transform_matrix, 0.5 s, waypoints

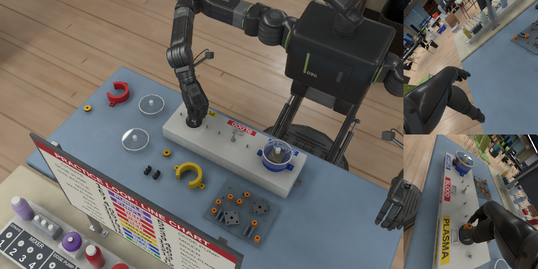R 381 -323 100, -1 0 -100, 49 87 0, 3, tips 16 34 125, 16 59 126, 6 45 65, -10 42 57, -22 41 52. L 438 327 180, 0 0 -100, -100 0 0, 96, tips 15 12 123, 21 -106 124, 4 -106 125, -13 -107 122, -28 -104 102. Base. Camera 1130 148 1200, -50 -31 -81, -53 85 0
right matrix: -0.869 0.495 -0.006 0.381 0.495 0.869 -0.001 -0.323 0.004 -0.003 -1.000 0.100; gripper: 0.003; thumb: 0.016 0.034 0.125; index: 0.016 0.059 0.126; middle: 0.006 0.045 0.065; ring: -0.010 0.042 0.057; little: -0.022 0.041 0.052
left matrix: 0.001 -1.000 0.000 0.438 -1.000 -0.001 0.000 0.327 0.000 0.000 -1.000 0.180; gripper: 0.096; thumb: 0.015 0.012 0.123; index: 0.021 -0.106 0.124; middle: 0.004 -0.106 0.125; ring: -0.013 -0.107 0.122; little: -0.028 -0.104 0.102
base: 0.000 0.000 0.000

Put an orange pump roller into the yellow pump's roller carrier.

right matrix: -0.869 0.495 -0.005 0.382 0.495 0.869 -0.001 -0.323 0.003 -0.004 -1.000 0.086; gripper: 0.001; thumb: 0.017 0.043 0.122; index: 0.017 0.051 0.124; ring: -0.011 0.042 0.057; little: -0.021 0.040 0.053
left matrix: 0.001 -1.000 -0.001 0.438 -1.000 -0.001 -0.001 0.327 0.001 0.001 -1.000 0.180
